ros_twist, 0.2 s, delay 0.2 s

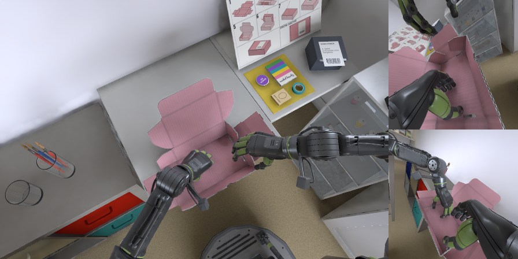R 399 -109 144, 4 28 -96, 77 60 21, 55, tips 15 12 125, 21 82 125, 4 82 125, -13 82 122, -28 84 109. L 467 13 18, 5 1 -100, -29 96 0, 51, tips 15 -14 125, 21 -80 126, 4 -79 125, -12 -80 121, -28 -82 109. Base. Camera 286 116 903, 34 -17 -92, -49 -87 -2

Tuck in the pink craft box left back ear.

right_twist: {linear: {x: -0.035, y: 0.048, z: -0.140}, angular: {x: -0.29, y: 0.36, z: -0.57}}
right_gripper: {position: 0.054}
right_thumb: {thumb_x: 0.000, thumb_y: 0.000, thumb_z: 0.000}
right_index: {index_x: 0.000, index_y: 0.000, index_z: 0.000}
right_middle: {middle_x: 0.000, middle_y: 0.000, middle_z: 0.000}
right_ring: {ring_x: 0.000, ring_y: 0.000, ring_z: 0.000}
right_little: {little_x: 0.000, little_y: 0.000, little_z: 0.000}
left_twist: {linear: {x: 0.000, y: 0.003, z: 0.000}, angular: {x: 0.00, y: 0.00, z: 0.00}}
left_gripper: {position: 0.048}
left_thumb: {thumb_x: 0.000, thumb_y: -0.002, thumb_z: -0.007}
left_index: {index_x: 0.000, index_y: 0.000, index_z: 0.000}
left_middle: {middle_x: 0.000, middle_y: 0.000, middle_z: 0.000}
left_ring: {ring_x: 0.000, ring_y: 0.000, ring_z: 0.000}
left_little: {little_x: 0.000, little_y: 0.000, little_z: 0.000}
cmd_vel: {linear: {x: 0.000, y: 0.000}, angular: {z: 0.00}}
